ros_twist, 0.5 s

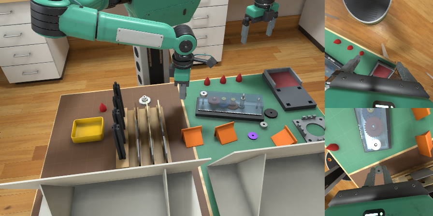R 521 -142 63, 0 0 -100, 84 -55 0, 23. L 451 218 153, 0 0 -100, 0 100 0, 110. Camera 1158 -494 673, -67 29 -68, 43 90 -5

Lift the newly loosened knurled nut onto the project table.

right_twist: {linear: {x: -0.002, y: -0.001, z: -0.081}, angular: {x: 0.00, y: 0.00, z: -0.03}}
right_gripper: {position: 0.000}
left_twist: {linear: {x: 0.000, y: 0.000, z: 0.000}, angular: {x: 0.00, y: 0.00, z: 0.00}}
left_gripper: {position: 0.110}
